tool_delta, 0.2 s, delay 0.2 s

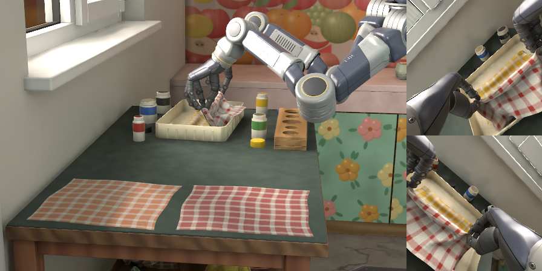R 44 409 2023, -1 100 1, -99 -1 10, 0, tips 16 33 123, 21 48 125, 4 46 125, -13 47 121, -28 49 110. L 2 409 1835, 0 100 0, 94 0 -33, 5, tips 14 -35 123, 21 -48 125, 4 -63 124, -13 -49 122, -28 -51 109. Base. Camera 1278, 0 26 97, 100 0 0

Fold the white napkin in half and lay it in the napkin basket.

R498515505502500500500t500512496i499492497m500497498r500501500l500500500 L498485504499500500495t502490497i499509497m500500500r500500500l500500500 B500500500
